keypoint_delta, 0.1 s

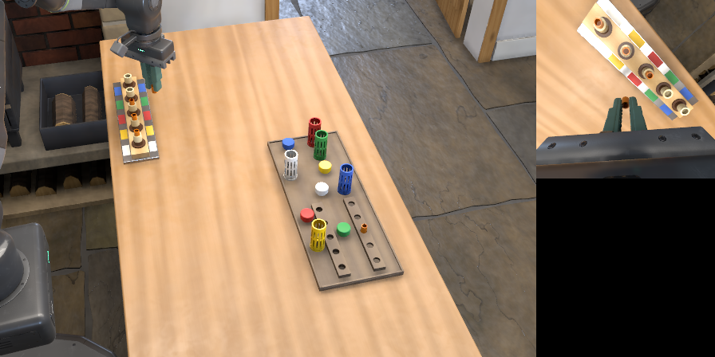R -260 940 1243, 0 100 0, -89 0 46, 11. Base. Camera 1040, 0 71 71, 100 0 0

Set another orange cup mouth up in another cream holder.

R459506527495500503503500499 B500500500
